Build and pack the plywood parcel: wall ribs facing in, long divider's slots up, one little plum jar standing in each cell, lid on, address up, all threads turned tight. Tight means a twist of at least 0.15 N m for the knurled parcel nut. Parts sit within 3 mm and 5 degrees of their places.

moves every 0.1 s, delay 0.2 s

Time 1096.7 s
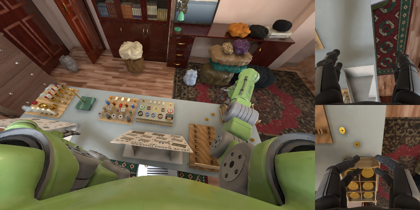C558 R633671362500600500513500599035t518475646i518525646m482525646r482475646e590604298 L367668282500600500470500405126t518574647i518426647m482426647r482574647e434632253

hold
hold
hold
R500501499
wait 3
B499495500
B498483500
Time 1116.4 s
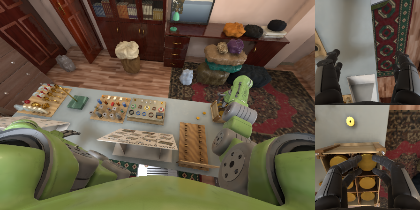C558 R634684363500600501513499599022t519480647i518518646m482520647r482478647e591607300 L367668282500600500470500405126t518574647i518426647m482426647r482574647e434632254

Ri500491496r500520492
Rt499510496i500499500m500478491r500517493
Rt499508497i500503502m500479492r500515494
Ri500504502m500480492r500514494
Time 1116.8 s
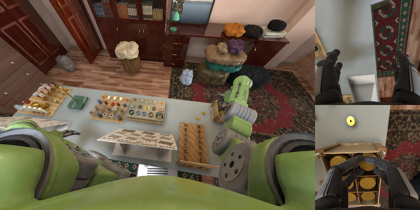C558 R634684362500600501513499599001t520483645i518500639m482523647r482483646e591607300 L367668282500600500470500405126t518574647i518426647m482426647r482574647e434632254

R500502499t499507497i500504502m500481493r500513495
R500500499m500482493r500512495
R501500499t499506498m500482494
R502500499
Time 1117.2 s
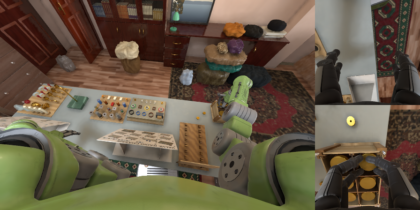C558 R634684362500600501513499599005t520483645i518505641m482523647r482483645e591607299 L367668282500600500470500405126t518574647i518426647m482426647r482574647e434632254

R503500498
R503501498
R502502499i500501500m500487495r500503499
Rt499503499i500507503m500494498r500494503
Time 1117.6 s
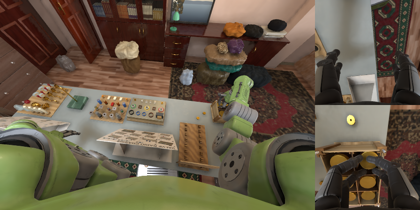C558 R635684362500600500513500599007t519482646i518505641m482517646r482493641e592606299 L367668282500600500470500405126t518574647i518426647m482426647r482574647e434632253

R499502500
Rt499501499i500507502m500501500r500493502
R499502499i500503501m500499500r500497501
Rt500502499i500500499m500498499r500499500
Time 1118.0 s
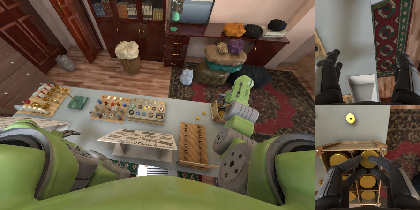C558 R635684362500600500513500599013t519483645i518511644m482514644r482487644e592606300 L367668282500600500470500405126t518574647i518426647m482426647r482574647e434632254

Rt500504499i500497499m500496499r500503499
R499500499t500502500i500500501m500499500r500501500
R499498499t500499501i500506502m500503501r500496502
R499494500t500496501i500510503m500506502r500492503
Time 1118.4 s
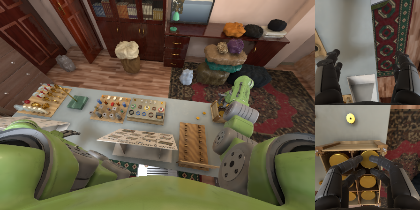C558 R635684362500600500513500599012t519483645i518511643m482514645r482488644e592606300 L367668282500600500470500405126t518574647i518426647m482426647r482574647e434632254

R499490500t500496501m500507502r500492502
R500486499
R500486499e499497499
R500491499e500498500
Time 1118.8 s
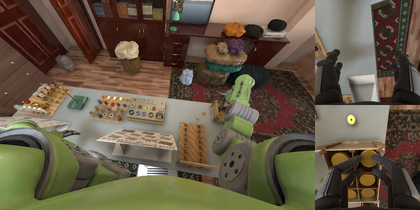C558 R635682362500600500512500599024t519480646i518520646m482520646r482480646e591606299 L367668282500600500470499405126t518574647i518426647m482426647r482574647e434632253

R500496499e500499501
R500500499
hold
R500501498t500497500i500504500m500503500r500497500
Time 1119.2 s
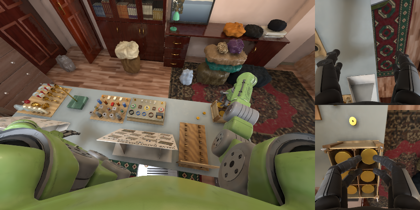C558 R635678362500600501512499599026t519479646i518520646m482521647r482479646e591605299 L367668282500600500470500405126t518574647i518426647m482426647r482574647e434631254

R498501494502500499500t500491500i500509500m500508500r500491500
R496502488504500499500t500486500i500514500m500513500r500486500
R495503482506500499500t500483500i500517500m500517500r500483500
R494503479508500498500t500483500i500518500m500518500r500482500
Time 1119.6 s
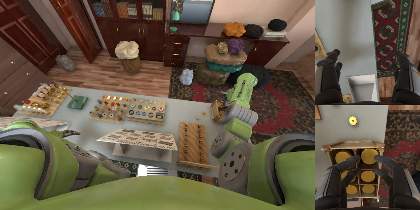C558 R634678360501600503512497599042t519471646i518528647m482528647r482471646e589608295 L367668282500600500470499405126t518574647i518426647m482426647r482574647e434631253

R494504479507500498500t500483500i500519500m500519500r500482500
R495506481505500499500t500483500i500519500m500519500r500482500
R496508485503500500500t500482500i500518500m500518500r500482500
R496510487t500485501i500518500m500518500r500482500
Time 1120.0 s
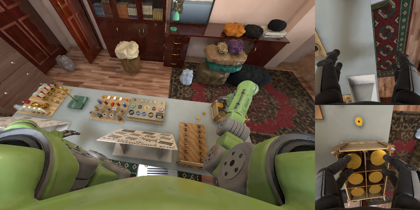C558 R632679353503599513512487598087t519449647i518551647m482551647r482449647e583617283 L367668282500600500470500405126t518574647i518426647m482426647r482574647e434631254

R497510488500500500500t500482500i500517500m500517499r500483500
R497514486t500477498r500485499
R497515486t500479496r500484497
Rt500483494i500501500r500486496
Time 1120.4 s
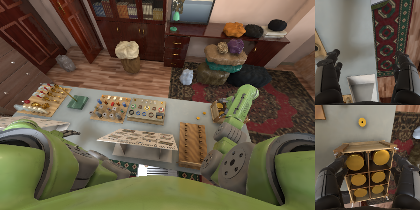C558 R632680349504599514512485598116t518440650i518571647m482571647r482437649e582619280 L367668282500600500470499405126t518574647i518426647m482426647r482574647e434631253

R499507494t500489494r500489496
Rr500489496
Rr500490496
Rr500490496
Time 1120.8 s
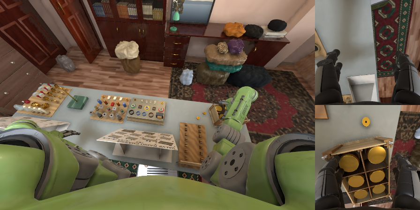C558 R631682348504599514512486598126t518426646i518574647m482574646r482427648e581620278 L367668282500600500470500405126t518574647i518426647m482426647r482574647e434631253

Rt501494497r500491495
Rt501495498r500491495
hold
R500503497t501496499
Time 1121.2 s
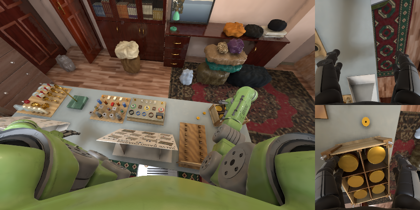C558 R631682348504599514512486598126t518425645i518574647m482574646r482427647e581620278 L367668282500600500470499405126t518574647i518426647m482426647r482574647e434631253

R500500500t501497499r500490495
R500496501
R500492499t501499500
R499490497500499500500t500501501
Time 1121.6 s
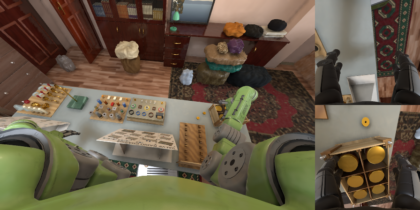C558 R631682348504599514512486598126t518424645i518574647m482574646r482425646e581620279 L367668282500600500470500405126t518574647i518426647m482426647r482574647e434631253

R498490495500496500500t500502501r500494497
R497492490500492500500t499503501r500501501
R497495485500490500500r500507503
R497501481500491500500r500507504
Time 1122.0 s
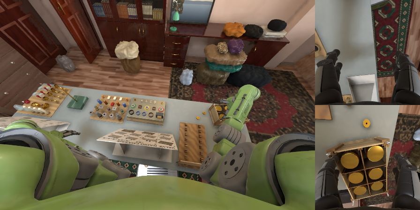C558 R630678347503599514508486599126t519424646i518574647m482574646r482418643e581619279 L367668282500600500470500405126t518574647i518426647m482426647r482574647e434631254

R497507480500494500500r500505502
R497514485
R497519491
R497519496
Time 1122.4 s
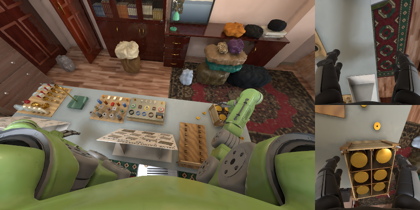C558 R629679340502599515497485599126t518426646i518574647m482574646r482425646e578621273 L367668282500600500470500405126t518574647i518426647m482426647r482574647e434631254

R498516498
R499510499
R500506500
R500504500
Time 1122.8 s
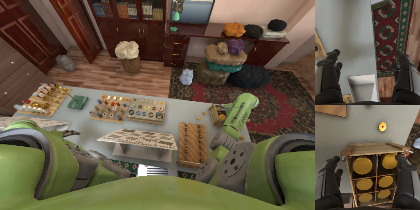C558 R628686339502599514497486599126t518426646i518574647m482574646r482426646e577624271 L367668282500600500470500405126t518574647i518426647m482426647r482574647e434631254

R500505499
R500505499
R500504498
R502504498i500499500
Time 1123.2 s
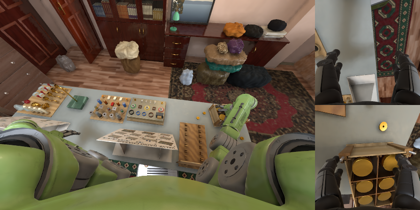C558 R628687339502599515497485599126t518426646i518575646m482574646r482426646e577625271 L367668282500600500470500405126t518574647i518426647m482426647r482574647e434631254

R503504497
R504503496
R505503495i500497501m500499501
R506502495i500496501
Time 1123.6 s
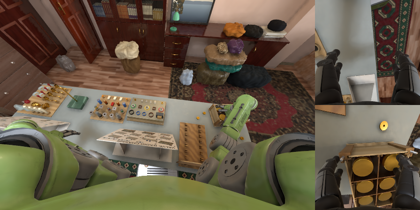C558 R629687339502599515497485599126t518426646i518576645m482575646r482426646e577625271 L367668282500600500470500405126t518574647i518426647m482426647r482574647e434631254

R506502495i500495502m500498501
Rm500497501
Ri500495502m500497501
Rm500497501
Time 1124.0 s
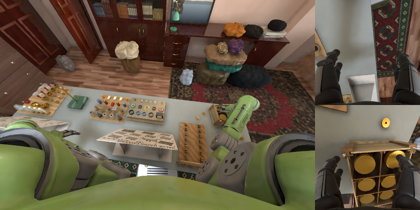C558 R631687337502599515497485599126t518426646i518576645m482575646r482426646e578625271 L367668282500600500470500405126t518574647i518426647m482426647r482574647e434631254

hold
Ri500494502
Ri500494503m500498501
hold
R500499498i500494503
R499495497
R496493493499501495500m500499500
R493493489499501490500i500499500m500501499
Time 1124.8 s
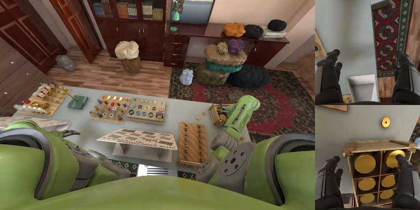C558 R631687337502599515497485599126t518426646i518574647m482573647r482426646e578625271 L367668282500600500470500405126t518574647i518426647m482426647r482574647e434631254

R492496486500501491500i500503498
R494499488i500504498
R497505492m500501500
R500508497
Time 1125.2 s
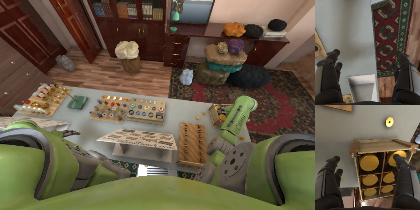C558 R628684333512598515497486599126t518426646i518571647m482573646r482426646e571627264 L367668282500600500470500405126t518574647i518426647m482426647r482574647e434631254

R501508499
R501507499
R500506498
R500505498
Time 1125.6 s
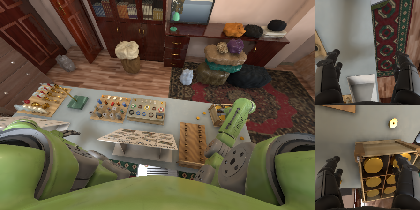C558 R628686332512598514497486599126t518426646i518573647m482574646r482426646e570628264 L367668282500600500470499405126t518574647i518426647m482426647r482574647e434631254

R502505498
R504504498
R506503498i500498501
R507503498
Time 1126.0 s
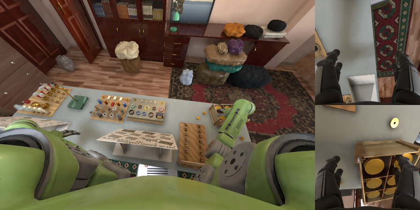C558 R629687332512598515497485599126t518426646i518576646m482574647r482426646e571628264 L367668282500600500470500405126t518574647i518426647m482426647r482574647e434631254

R507503497i500497502
R507503497
R507503498i500496502
R506503498i500495502
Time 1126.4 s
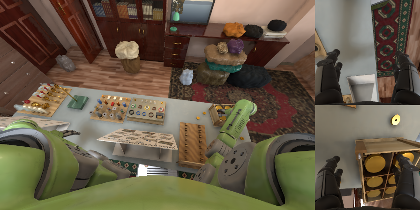C558 R631687331512598515497485599126t518426646i518577646m482574647r482426646e572628264 L367668282500600500470500405126t518574647i518426647m482426647r482574647e434631254

Ri500495502
Ri500495502
Ri500495502
Ri500494502
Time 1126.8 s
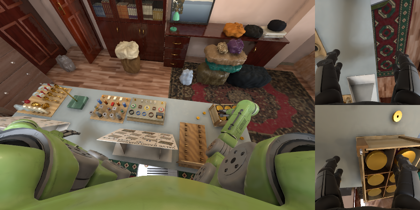C558 R633687330512598516496485599126t518426646i518575646m482574647r482426646e573628265 L367668282500600500470500405126t518574647i518426647m482426647r482574647e434631254

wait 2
R501500499i500494502
R501497499
R500493501
R499490503498500501500i500501499
R499490511495499506500i500504499
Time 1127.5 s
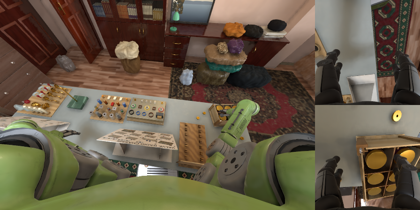C558 R632686330512598515497485599126t518426646i518570648m482574647r482426646e572627265 L367668282500600500470500405126t518574647i518426647m482426647r482574647e434631254

R499491519492499511500
R499493525492499514500i500503499
R500497524492499514500
R500500517
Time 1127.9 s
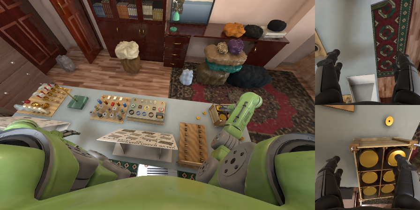C558 R632682336502600507497493600126t518426646i518574647m482574647r482426646e578623272 L367668282500600500470500405126t518574647i518426647m482426647r482574647e434631254

R500504508499500503500
R499506501
R499506499
R499505499
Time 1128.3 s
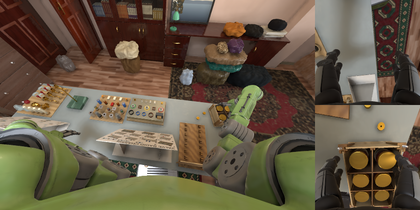C558 R631683342491600501497498600126t518426646i518574647m482574647r482426646e586615282 L367668282500600500470499405126t518574647i518426647m482426647r482574647e434631253

R500506499
R500506499
R500505499
R500505497
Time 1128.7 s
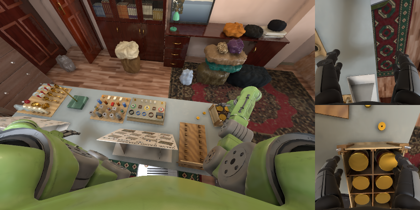C558 R631685342491600502497498600126t518426646i518574647m482574646r482426646e586616282 L367668282500600500470500405126t518574647i518426647m482426647r482574647e434631254

R500504496
R500504495
R500504495
R500503495m500496501
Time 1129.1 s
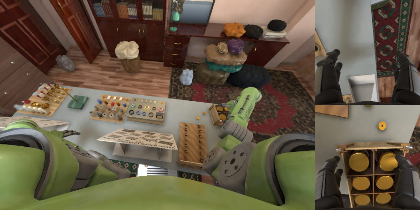C558 R631685341492600503497497600126t518426646i518574646m482576646r482426646e586617282 L367668282500600500470500405126t518574647i518426647m482426647r482574647e434631254

R500503495m500495502
Rm500494503
Rm500493503
Ri500499501m500491504
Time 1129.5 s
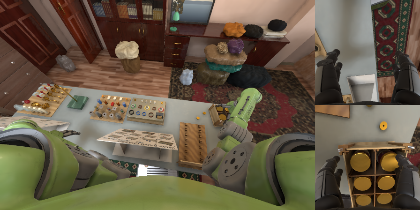C558 R631685340492600503497497600126t518426646i518575646m482578644r482426646e586617281 L367668282500600500470500405126t518574647i518426647m482426647r482574647e434631254

R500503497i500498501m500490504
Rm500490504
R500503496m500489504
R499503495m500489504
R499504495m500489504
